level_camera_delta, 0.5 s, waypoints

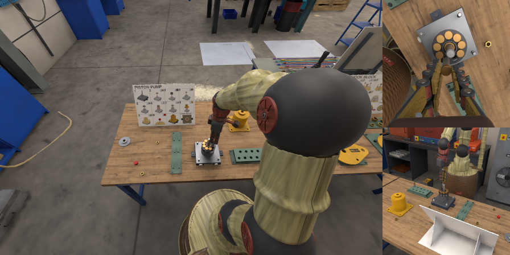R 127 684 451, 0 100 0, 34 0 94, 17. Base. Camera 1734, 0 79 61, 100 0 0

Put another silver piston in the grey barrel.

R501530500500500500492 B500500500
